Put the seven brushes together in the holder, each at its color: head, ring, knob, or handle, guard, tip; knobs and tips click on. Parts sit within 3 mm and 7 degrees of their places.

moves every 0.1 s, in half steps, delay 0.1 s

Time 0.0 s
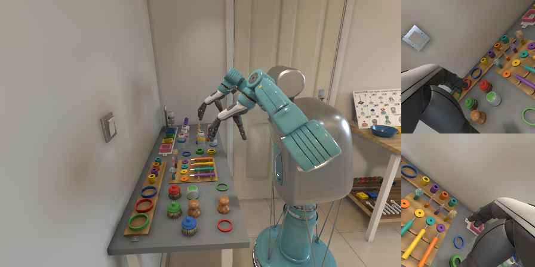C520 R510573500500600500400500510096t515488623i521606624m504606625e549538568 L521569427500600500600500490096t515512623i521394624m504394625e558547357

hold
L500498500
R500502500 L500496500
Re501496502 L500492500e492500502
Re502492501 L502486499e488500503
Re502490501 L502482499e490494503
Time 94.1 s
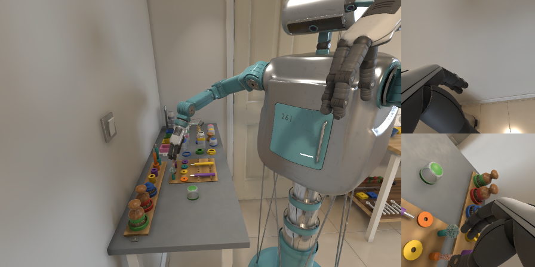C520 R465607470482597516468510406038t515520624i524573625m507573626e525543538 L554514327500600500582500557096t515512623i521394624m504394625e622505302

R535510490490488465500
R534510488490488463500
R534510488490488463500e473488487
R535510490490488465500e479502485
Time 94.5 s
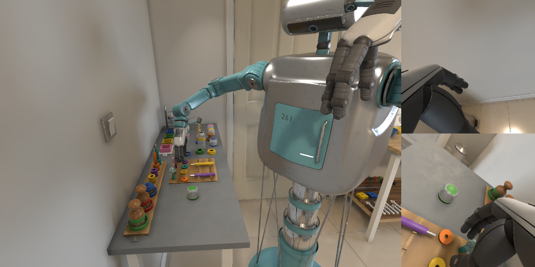C520 R473610468506599509479510403038t515520624i524573625m507573626e520540536 L554514327500600500582500557096t515512623i521394624m504394625e622505302

R537510490490488465500e487524483
R537512490490488465500e492542479
R536512488490488465500
R536514488490488465500
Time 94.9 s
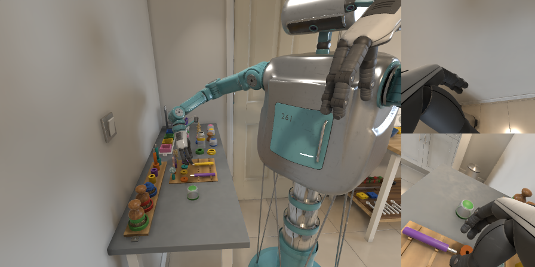C520 R482612465530595504490507401038t515520624i524573625m507573626e517544533 L554514327500600500582500557096t515512623i521394624m504394625e622505302

R534516488490488465500
R532522489491490469500
R524530491493492477500
R515534496496494487500
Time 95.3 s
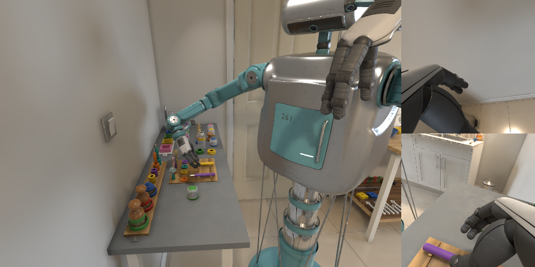C520 R490615463552585501500501400038t515520624i524573625m507573626e516555527 L554514327500600500582500557096t515512623i521394624m504394625e622505302

R506522498
hold
hold
hold
R506520500t500505500i500496500m500494499
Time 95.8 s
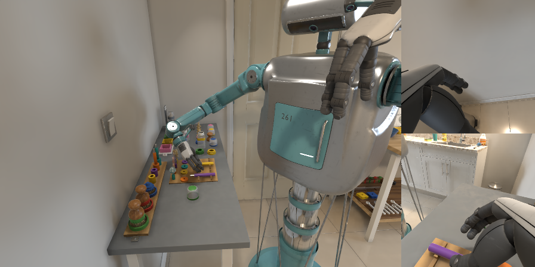C520 R492619462557582501502499400038t515520624i524573625m507573626e516560523 L554514327500600500582500557096t515512623i521394624m504394625e622505302

R515540500502500499500
R515548500t500505500
R509544502t500504500i500496500m500495500
R504532501t500504500i500496500
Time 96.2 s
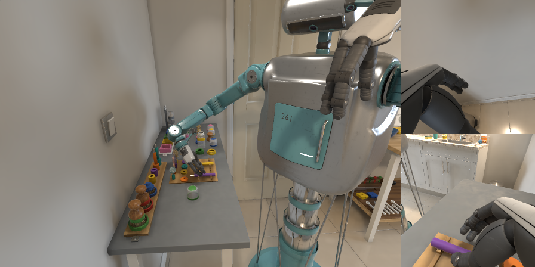C520 R494626462558582502502500400029t515525624i524570625m507568625e518563522 L554514327500600500582500557096t515512623i521394624m504394625e622505302

R502520499t500504500i500496500m500496500
Rt500504500i500496500m500495500
R500502500t500505500i500496500m500495500
Ri500496500m500495500
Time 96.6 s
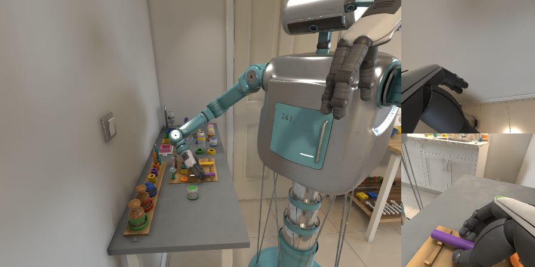C520 R495631462558582502502500400020t516529624i524565625m507563625e518565520 L554514327500600500582500557096t515512623i521394624m504394625e622505302

Rt499505500i500496500m500495500
Rt499505500i500496500m499500500
Rt499500500i500496500
Ri500495500
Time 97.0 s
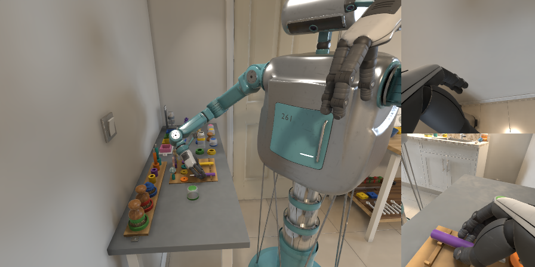C520 R495631462558582502502500400013t515532625i524560625m507559626e518565520 L554514327500600500582500557096t515512623i521394624m504394625e622505302

Rt500505499i499499500m500496499
Rt501511497i499499499m500494498
Rt501509498m500496499
Rt501509498i499498499m500496499
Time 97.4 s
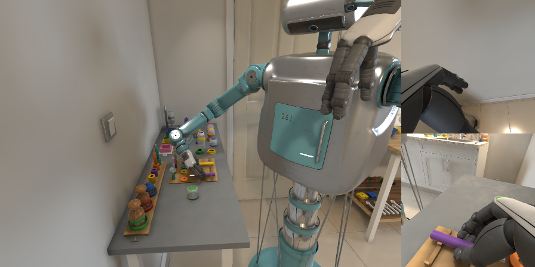C520 R495631462558582502502500400012t515533625i524560626m506559625e518565520 L554514327500600500582500557096t515512623i521394624m504394625e622505302

R500490500i499496499
R500470500m500495498
R498442501501502502500
R496416501501502502500t500509497
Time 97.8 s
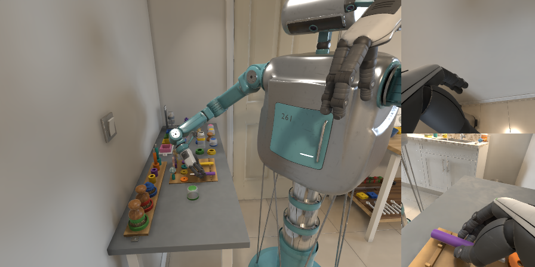C520 R495628462557582502502500400011t516534625i524560625m506559626e518564522 L554514327500600500582500557096t515512623i521394624m504394625e622505302

R486406502501502510500
R474414503504504520500t500510497m500494498e490422538
R464436504506508527500i499495498
R459460503507508531500t500511496m499494497
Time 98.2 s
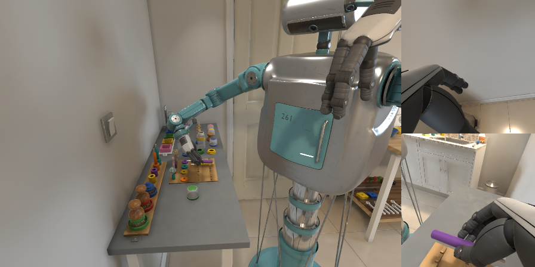C520 R491610463550586502500502400011t516534625i524560625m507559626e517551529 L554514327500600500582500557096t515512623i521394624m504394625e622505302

R457478504508508535500
R457482504506508536500
R457484504506508536500i500496499
R457484504506508536500
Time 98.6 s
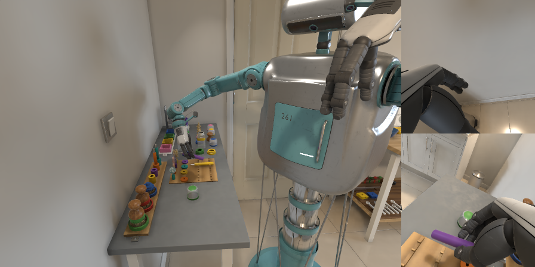C520 R482604464528596504493506400010t515534624i523560625m506559625e516538534 L554514327500600500582500557096t515512623i521394624m504394625e622505302

R457484504506508536500
R457484504508508535500
R457486504508508535500
R457486504506510536500
